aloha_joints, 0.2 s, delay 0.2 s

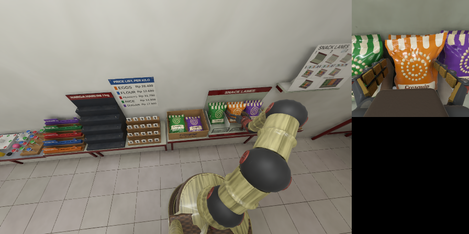R joints 45 28 45 81 128 44 -159, 667 -413 974, 88 -10 -47, -10 -99 3, 132. Torso joints 307. Base. Head -6 53. Camera 52 178 1791, 60 -6 -80, -10 -100 0
[0.778, 0.482, 0.791, 1.421, 2.234, 0.766, -2.780, 1.00, 0.307, 0.000, 0.000, 0.000, -0.100, 0.921]

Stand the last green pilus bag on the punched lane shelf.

[0.858, 0.340, 0.824, 1.555, 2.162, 0.803, -2.781, 1.00, 0.307, 0.000, 0.000, 0.000, -0.099, 0.921]
